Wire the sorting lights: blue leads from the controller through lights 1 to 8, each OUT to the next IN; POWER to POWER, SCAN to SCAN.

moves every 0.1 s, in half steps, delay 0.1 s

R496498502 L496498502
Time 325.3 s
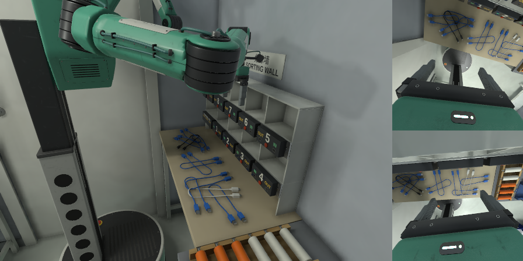C524 R535553449500600500538500408110e506509360 L473541518500600500538500407110e430412556

B499496502
B496486508
R498498498 L498498498 B491473517
B487460524
B484449530
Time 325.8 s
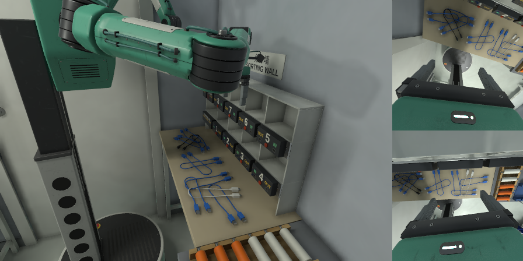C524 R536553446500600500542500409110e511509355 L471541513500600499542499409110e426412547

B483443533
B482440535
B483442534
B485448532
B487456527
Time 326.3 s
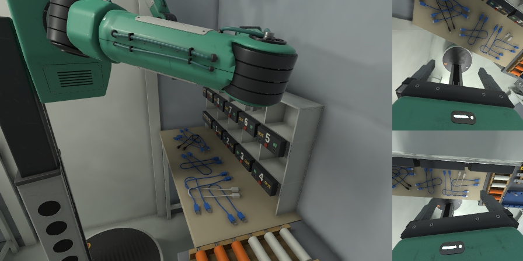C524 R542553432500600501553501415110e528509341 L469541491500600500552500415110e420412521

B490467520
B494481512
R494496504
hold
hold
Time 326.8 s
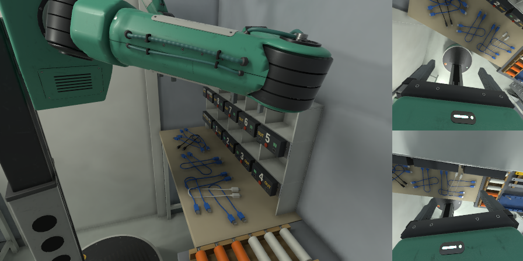C524 R544553430500600500556500417110e534509338 L469541485500600500556500417110e418412514

hold
hold
hold
hold
hold
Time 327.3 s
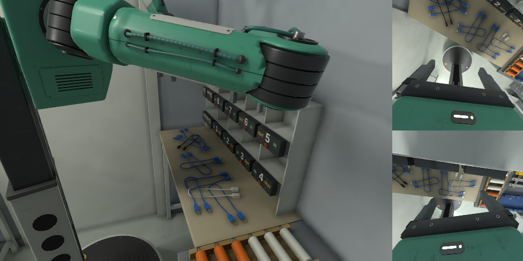C524 R544553429500600501556501417110e533509337 L469541485500600500556500417110e419412513

hold
hold
hold
R494500500
R484508506502502504500
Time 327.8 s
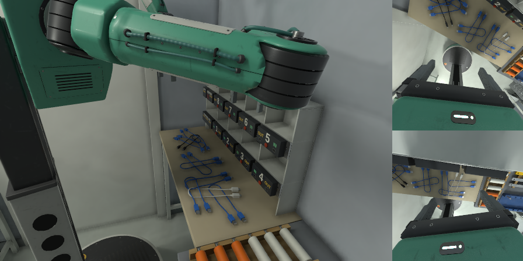C524 R543553430500600500556500417110e533509337 L469541485500600500556500417110e419412513

R468522517506506512500
R453534527510510518500
R435546535513514524500
R415554540513518532500
R397558544513524540500
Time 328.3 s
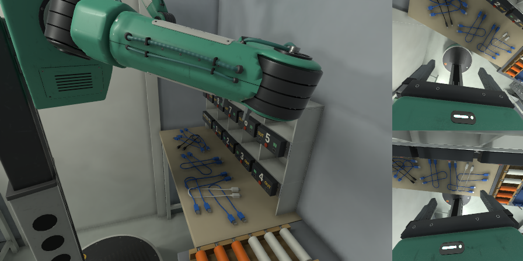C524 R530564437482598510546517413110e532516339 L469541485500600500556500417110e419412513

R381558549513530548500e488550510
R367554551511536554500
R355548553509542562500
R349538553503546570500
R349524549498552576500
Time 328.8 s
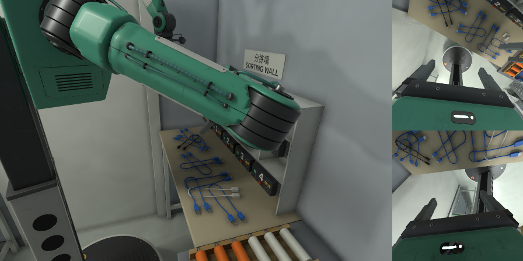C524 R496577450443576530500536407110e527532340 L469541485500600500556500417110e419412513

R351512549490556582500e458576497
R361502547484556586500e452574495
R375496545478556588500
R391490540470556591500
R407490538466554593500
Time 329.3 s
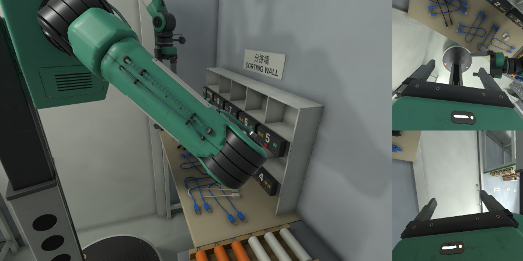C524 R462578462423529557439494421110e514551338 L469541485500600500556500417110e419412513

R423492534462552593500
R439498527460548589500
R450506521458544585500
R458514517460540581500
R466518513462534575500
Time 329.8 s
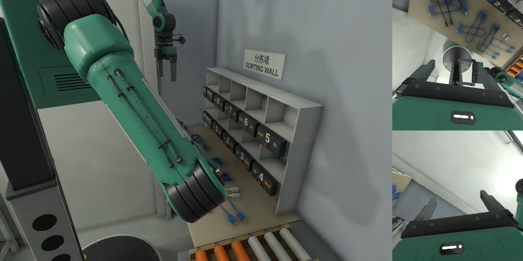C524 R447578469443499582449422464110e496566333 L469541485500600500556500417110e419412513

R472522507465530567500
R476524503467526559500
R480524500473522549500
R482520498479516538500
R486516496485512526500
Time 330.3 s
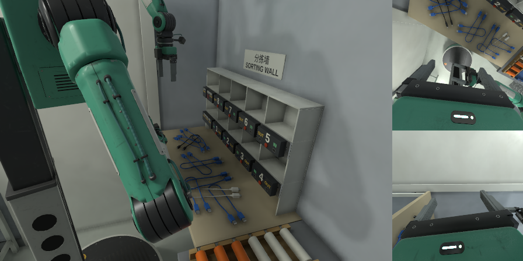C524 R442585470463499593491401495110e482572329 L469541485500600500556500417110e419412513

R492510498488508516500
hold
hold
hold
hold
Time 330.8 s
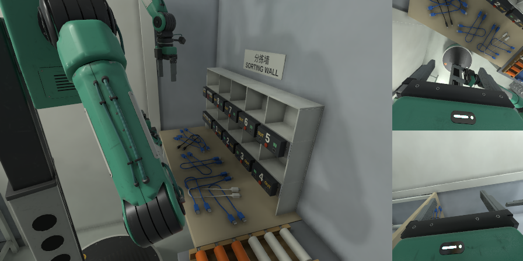C524 R441586470467501594499400501110e480572328 L469541485500600500556500417110e419412513

R496498498
R494498498
hold
R496498500
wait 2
R500498502500500502500
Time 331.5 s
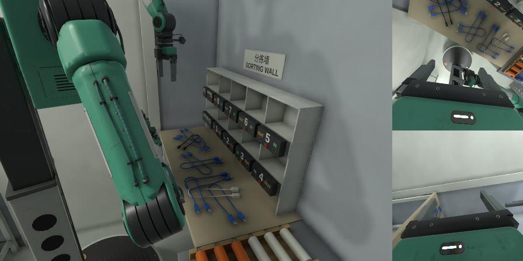C524 R441586470467501594498400501110e480572328 L469541485500600500556500417110e419412513

R512496512498506508500
R539494533494520520500
R575490556489536538500
R611492570483550558500
R643498567482562578500e435544545
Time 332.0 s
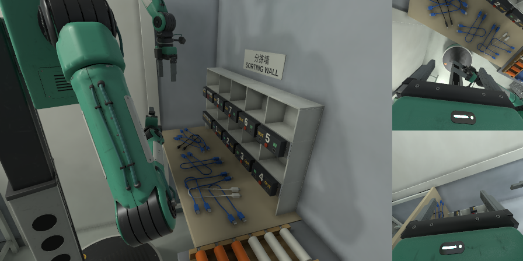C524 R456584480488502599526403505110e473578333 L469541485500600500556500417110e419412513

R665514553484572596500e417548552
R667534526486578606500e405544556
R652556499488578612500
R627574473492576614500
R591580460496568604500
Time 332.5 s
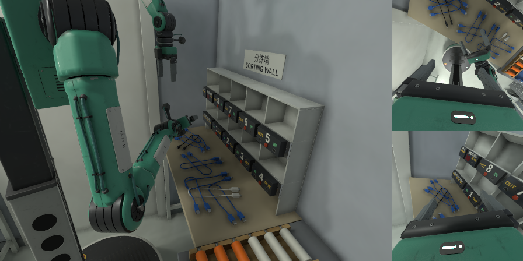C524 R496595484539529588589465472110e451588347 L469541485500600500556500417110e419412513

R559574457498556588500
R533560461499542566500
R515538474501526540500
R504516488500512516500
R500502496
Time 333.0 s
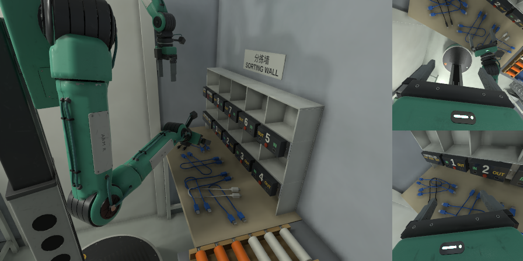C524 R505609477544551574582511444110e438590354 L469541485500600500556500417110e419412513

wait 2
R498498500500500500500
L496502496500502500500
L496506490498508502500
L494510480498514504500e514520520
L493514474496518504500e521528528
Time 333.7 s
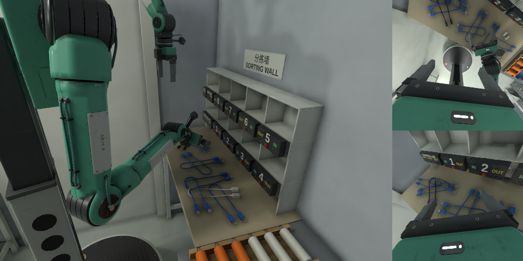C524 R505609477544551574582510444110e438590354 L468542484499600499553500415110e420414515

L491520468494522506500e525534531
L489522462494528506500e531542537
L489524456492534506500e533552543
L491524452490536504500e535560547
L491524448488538502500e535570551
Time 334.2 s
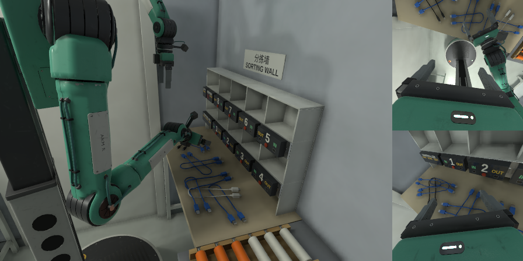C524 R505609477544551574582510444110e438590354 L466547475492600494530497405110e428425524

L493522446488540500500e535580553
L497520446488542498500e535588553
L503518446486542496500e533598553
L507514448486540492500e527602551
L511510450484538488500e521610552
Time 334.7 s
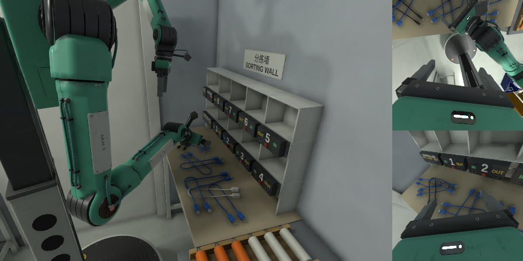C524 R505609477544551574582510444110e438590354 L466553461490599486493486401110e437448537

L515506454484534484500e515614548
L521504460486532482500e511618544
L525502467488526480500e505618536
L531500475488522480500e497620534
L534500483488516478500e487618532
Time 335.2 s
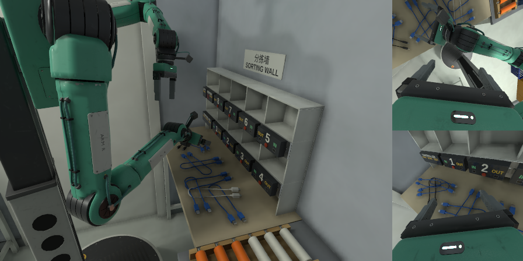C524 R505609477544551574582510444110e438590354 L472554451500597476463477410110e439478548

L536500493490512478500e485614524
L538500501494508478500e480608518
L538500509496504480500e476602515
L534504517496500482500e470598511
L531506523498496484500e468590509
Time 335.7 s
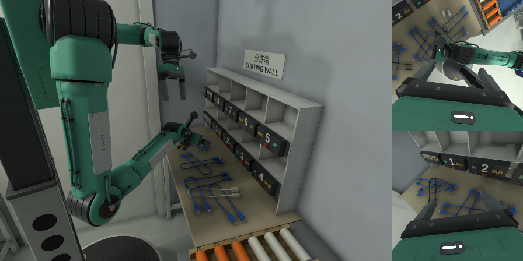C524 R505608477544551574582510444110e438590354 L482554451515594468451479415110e434505552

L529506527500496486500e468578507
L525508527502494488500e470568505
L521508528502494490500e472560501
L515508526502494492500e474552499
L511506524502494494500e478540498
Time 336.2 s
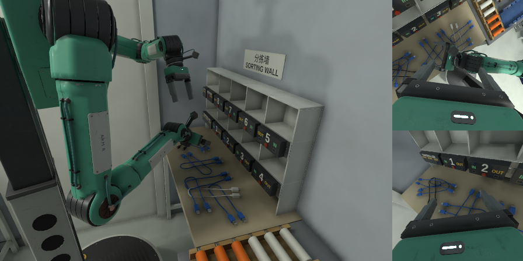C524 R505609477544551574582510444110e438590354 L490556458526591469453484413110e426523553

L506506520502496496500e482528500
L504504512502496498500e488520500
L502500506
L500500500
hold
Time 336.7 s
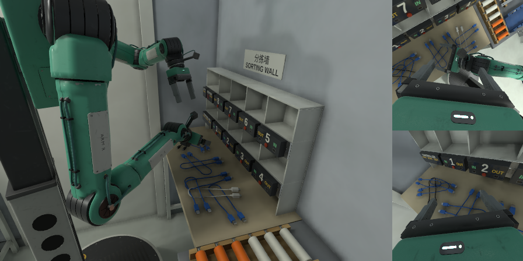C524 R505608477544551574582510444110e438590354 L491557463530591471456486411110e423527553

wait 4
L496498496
hold
L496498496
hold
hold
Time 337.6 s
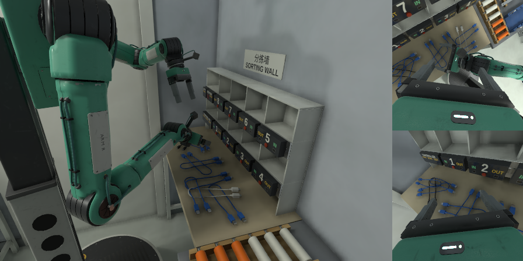C524 R505609477544551574582510444110e438590354 L491557462530591471456486411110e424527553

hold
L500498500500500498500
L508498500500498496500e498514496
L520498502498496494500e498530488
L532500503498494492500e496546480
L542504509496490490500e491558472
L550508517496486488500e487570464
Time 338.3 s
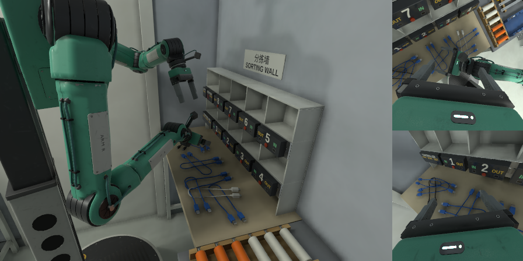C524 R505608477544551574582510444110e438590354 L496558463535589471458487410110e423536549

L553516527496482490500e483582456
L551524539498478492500e477588448
L547536551498474494500e469590443
L537548561498472498500e463590437
L523562570498470502500e459586433
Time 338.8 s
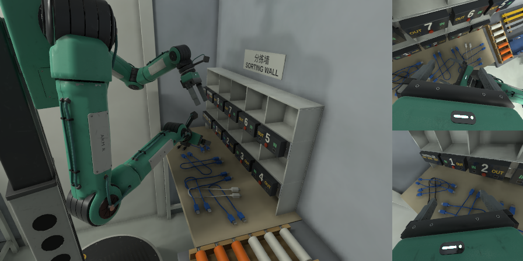C524 R505608477544551574582510444110e438590354 L510564473546585475475485404110e416558535

L510574574500468506500e455580433
L496582572500470510500e455570435
L483586566500472512500e457560437
L475580559502476514500e459548443
L473568545502480514500e467536453
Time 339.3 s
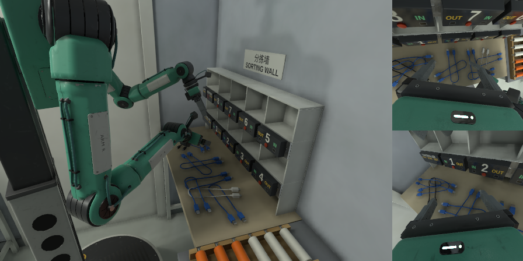C524 R505609477544551574582510444110e438590354 L511585492543589486502483401110e404575519

L475554533502486510500e475526465
L480534520502492506500e484516478
L490514508500496504500
hold
hold
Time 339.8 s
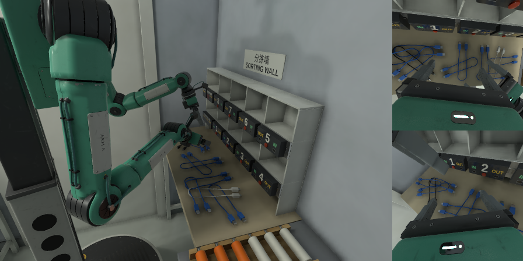C524 R505608477544551574582510444110e438590354 L506595498538592490512484402110e400579514

hold
hold
Re514500496
Re532498487
R500498498500500500460e544496483 L498498498500500500460
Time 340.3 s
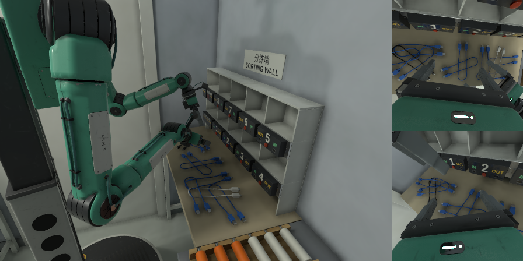C524 R505608477544551574582510444110e440590353 L506595498538592490512485402110e400579514

R500500498498502500500e532498491 L500500500502502498460
R498500498496504502500 L500504502502508498460
R496500500492510504500 L498510508502516498460
R498500500488516506500 L498516512502524496460
R498502502484520508500 L498524514502532494479
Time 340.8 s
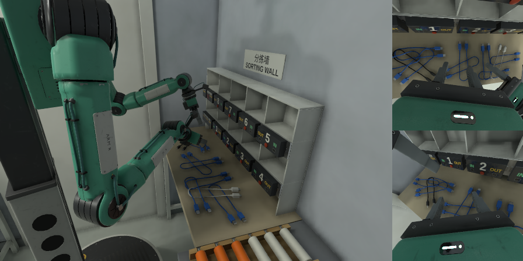C524 R505609477547556568578510438070e440590355 L507597499538592487501486401029e399578516

R498504500482522508500 L498526516502536492500
R500504500480522510500 L500528516502538492500
R500504500482522512500 L500528516502538492500
R500502500484522512500 L500528516502538492500
R498502498484524512500 L500528518502538492500
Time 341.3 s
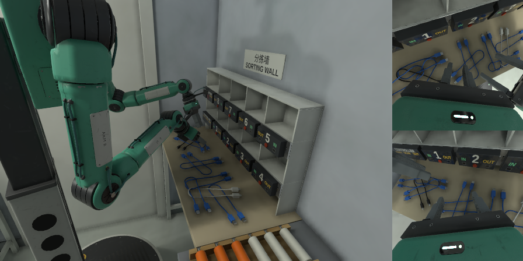C524 R505610477552570548563506423070e432591371 L507605504538589476467489406026e396576524

R498502498484524514500 L500530518502538492500
R498502498484522514500 L500530518502538492500
R500502500486522516500e503494554 L502530518500536492500
R500502498488522516500e523498544 L502530520500536492500
R500502496488522516500e537500535 L500534520500538492500
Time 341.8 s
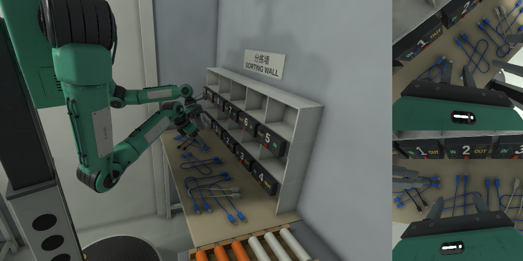C524 R505611477549583528546503411070e430590385 L508614509534587464437493423026e396572529

R500502496488522518500e541498533 L500532518498538492500
R500498498490522520500e543496533 L502530518498536492500
R498500498492524520500e545496533 L500532518498538492500
R498500498492522520500e543496529 L500534518498538492500
R500500496492522520500e543494527 L500534518498538492500
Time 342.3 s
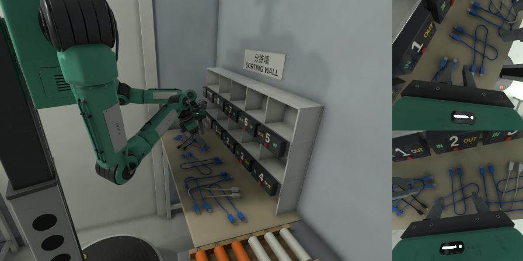C524 R505612477538592511526501404070e441589393 L508623515526584452414497449026e402569531

R500498496494522520500e543492525 L500540516498534494500
R498500496496522520500e540492523 L500546512498530494500
R498498498496518518500 L500544506498520496500
R500498496498512512500e516494520 L500534502
R498498498500506506500 L498520500500502500500
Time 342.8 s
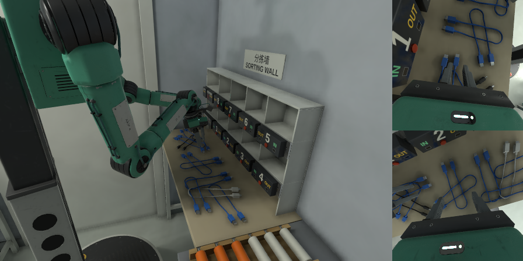C524 R505612477523597503510500400070e448588398 L509634518518582445405500469026e410567529

R498498496500502504500e518498500 L498508498
R498498498e518498498 L500502496
L500500498
hold
hold
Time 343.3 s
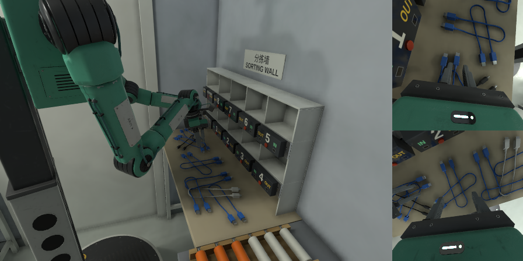C524 R505612477522598502509501400070e450587398 L509636518518582445405500469026e411567528

hold
hold
R500498496
L500496496
R500498496
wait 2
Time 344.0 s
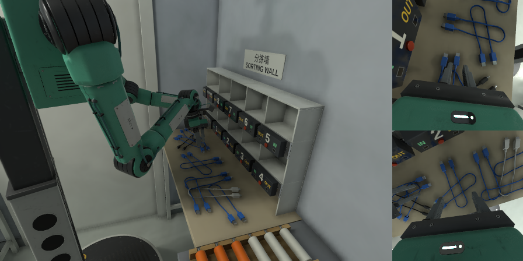C524 R505612477522598502509501400070e450588398 L509636518518582445405500469026e411567528

L500500498
L502506494500502500500
L504514490500504500500
L506524486500504500500
L508528484502504500500
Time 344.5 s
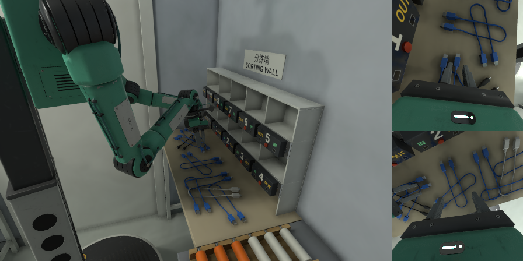C524 R505612477522598502509500400070e450588398 L510639516517582445404500471026e414566526

L506528480502504500500
L504522482
L502518484
L502512488
L500506492
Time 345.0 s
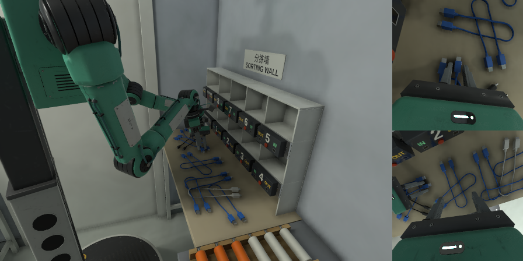C524 R505612477522598502509501400070e450587398 L511645513516582445404500473026e418566522

R500500498 L500504492
L500504492500500500474
hold
hold
hold
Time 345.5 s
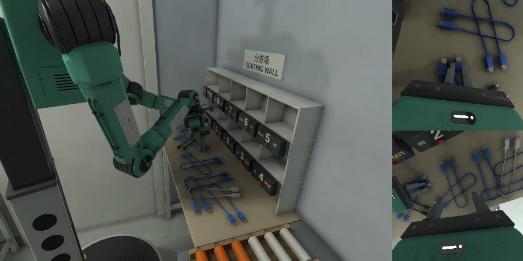C524 R505612477522598502509501400070e450588398 L511645513516582445404500473015e418566522

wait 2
R500498498500504502494 L500498494
R500500498500508508500 L500492494
R500500498498514516500e516494518 L498480496
R500500500498520520500e532492517 L496466500498500500500
R500502500501526524500e542490513 L496462502496498500500
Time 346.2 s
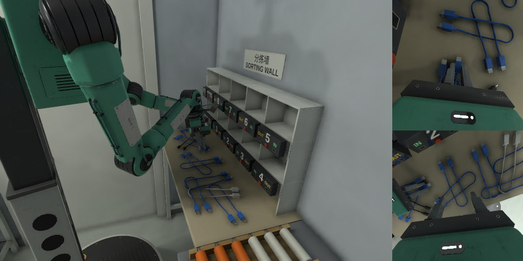C524 R505612477514599500501500400064e453587400 L512642512516582445404500473015e416567523

R500504500503528528500 L498462498494494498500
R502502500505526528500e520490520 L498462492490492496500
R500502502505526528500e526492511 L498462488486488494500
R502502502507526528500 L500464488484486494500
R502502502509526526500e516494510 L500466486482486494500
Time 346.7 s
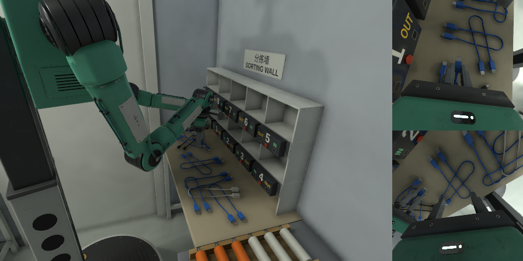C524 R505614478490599502477500403064e459585404 L511633511522576440406500466015e409569525

R500504502509526526500e518496504 L500468486484486492500
R502502502509528526500 L500470484484486492500
R502502504513528526500e512498498 L502470484484488492500
R502502504515528526500e514500490 L500472484484486492500
R504504502515526524500e518502482 L500474484484486490500
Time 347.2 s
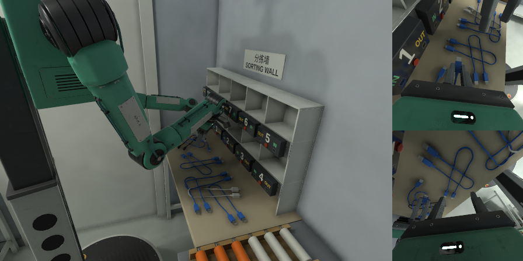C524 R506615479469593517454500411064e461584403 L511625508534565432411500454015e402573524

R502504502515526524500 L500476484484486490500
R502502504516526522500e500504488 L502474486486486490500
R502502506518526522500e502504480 L500474486486486490500
R502504504518526522500 L500474484486486490500
R502504504518526522500 L502474484486486488500
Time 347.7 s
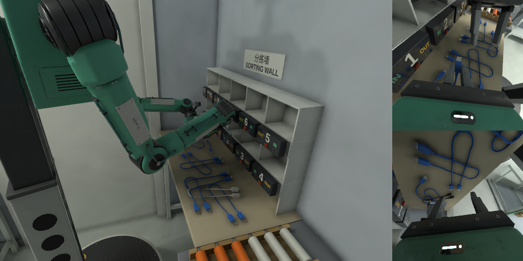C524 R507616481457581539434501425064e461585399 L512619505548552430418500443015e395578520

R502504506520526520500 L502474484486486488500
R504504508522528518500e474506497 L500474484486486488500
R502504508522528516500e484510480 L500472484486486488500
R504502510522526516500e486508478 L500472484486486488500
R504504510524526515500 L502470484488486488500
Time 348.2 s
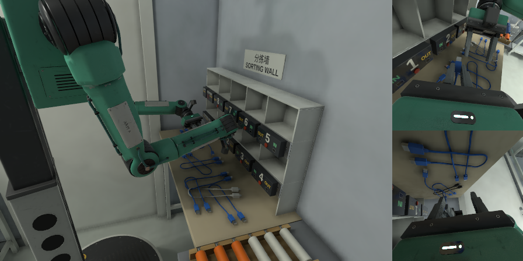C524 R508617483457564563418500443064e454588396 L512612502562538431426500433015e388582514

R504504514524526513500 L502470484488486486500
R502506516524526513500e474506491 L500468486488486486500
R502504522526526511500e478506486 L500468486488486488500
R501506528526526509500e478504490 L502466486490488488500
R497504542524524507500e480502496 L502466486492490490500
